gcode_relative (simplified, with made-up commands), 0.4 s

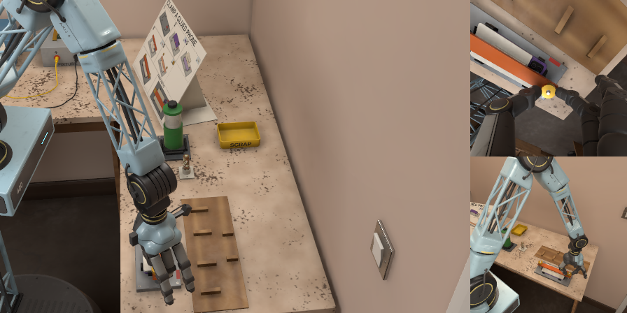R 535 -174 924, 0 3 -100, 67 -74 -2, 24, tips 0 -25 175, 30 95 176, 0 22 178, -30 95 176. Camera 750 -1173 2114, -3 77 -64, 100 7 4

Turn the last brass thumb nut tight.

G91 G1 X-0.2 Y-0.3 Z0.5 A-0.4 B0.7 C-45.6 S9.0
